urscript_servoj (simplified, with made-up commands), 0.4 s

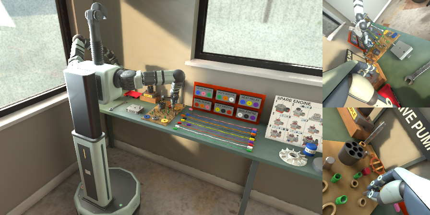R joints 101 58 44 96 17 9 -75, 533 -308 834, 0 0 -100, 95 33 0, 1, tips 13 32 104, 21 43 106, 6 47 105, -8 34 52. L joints 132 36 24 90 7 -49 -100, 519 206 1013, 0 0 -100, -7 100 0, 81, tips 13 10 103, 18 -89 104, 3 -89 105, -11 -90 102. Torso joints 758. Base. Camera -927 -934 1638, 79 40 -46, 46 -89 2
right: servoj([1.7661, 1.0093, 0.7601, 1.6782, 0.2962, 0.1530, -1.3007])
right: rq_move(253)
right: set_thumb([0.013, 0.032, 0.104])
right: set_index([0.021, 0.043, 0.106])
right: set_middle([0.006, 0.047, 0.105])
right: set_ring([-0.008, 0.034, 0.052])
left: servoj([2.2972, 0.6296, 0.4240, 1.5657, 0.1223, -0.8563, -1.7414])
left: rq_move(0)
left: set_thumb([0.013, 0.010, 0.103])
left: set_index([0.018, -0.089, 0.104])
left: set_middle([0.003, -0.089, 0.105])
left: set_ring([-0.011, -0.090, 0.102])
set_torso([0.758])
set_base([0.000, 0.000, 0.0000])

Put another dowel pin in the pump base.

right: servoj([1.8708, 0.9692, 0.8056, 1.9313, 0.4557, 0.3402, -1.1165])
right: rq_move(254)
right: set_thumb([0.014, 0.041, 0.102])
right: set_index([0.019, 0.039, 0.104])
right: set_middle([0.005, 0.042, 0.103])
right: set_ring([-0.008, 0.034, 0.050])
left: servoj([2.2961, 0.6287, 0.4247, 1.5631, 0.1222, -0.8581, -1.7408])
set_base([0.000, 0.000, 0.0001])
